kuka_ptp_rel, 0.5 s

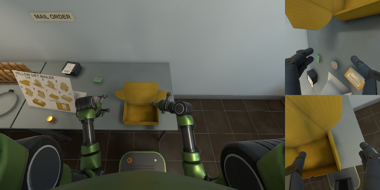R joints -4 -18 122 41 -71 98, 448 -124 162, 39 5 -92, -22 -96 -15, 126, tips 0 -75 145, 12 74 147, -12 74 147. L joints 12 -13 120 3 -105 -20, 467 261 157, 67 -12 -73, -72 9 -68, 92, tips 0 54 146, 12 -54 147, -12 -55 147. Torso joints 715. Base. Head 0 60. Camera 98 0 924, 50 0 -87, 0 -100 0

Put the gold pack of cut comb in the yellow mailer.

L: PTP_REL {A1 3.94, A2 6.38, A3 -8.73, A4 -15.71, A5 1.74, A6 -40.18}
L: GRIP(67.2)
L: SET_thumb({thumb_x 0.0, thumb_y -14.8, thumb_z -1.0})
L: SET_index({index_x 0.0, index_y 10.9, index_z -0.1})
L: SET_middle({middle_x 0.0, middle_y 11.5, middle_z -0.1})
